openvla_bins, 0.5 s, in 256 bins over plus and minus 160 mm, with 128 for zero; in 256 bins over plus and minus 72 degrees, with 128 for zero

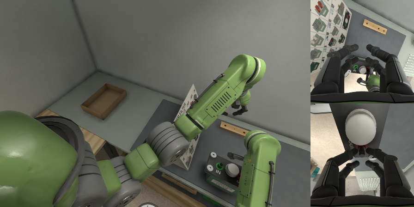R 409 317 596, 27 74 62, 48 -66 57, 19, tips 18 -18 147, 18 17 147, -18 16 147, -18 -15 147. L 329 27 603, 28 49 83, 95 -2 -31, 18, tips 19 17 147, 18 -17 147, -18 -17 147, -18 17 146. Base. Camera 1636, 0 -67 -74

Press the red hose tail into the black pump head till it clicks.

128 128 128 128 128 128 50 128 127 128 128 129 128 128 131 128 128 125 128 128 128 128 128 128 128 37 128 128 128 128 128 128 128 128 128 128 128 128 128 128 128
